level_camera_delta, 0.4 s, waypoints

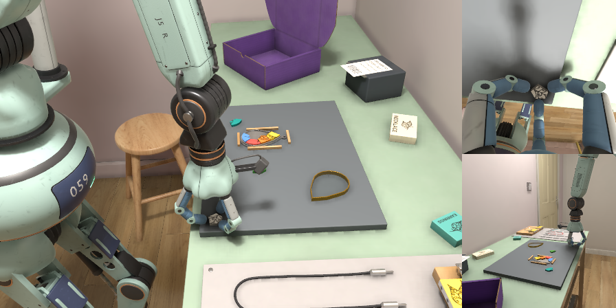R -60 555 555, 1 100 0, -37 0 -93, 32, tips 0 -24 133, 21 12 133, -21 12 132. Base. Camera 570, -3 59 81, 100 6 0

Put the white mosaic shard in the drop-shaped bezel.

R500496500500500500489t500507500i495497500m506498500
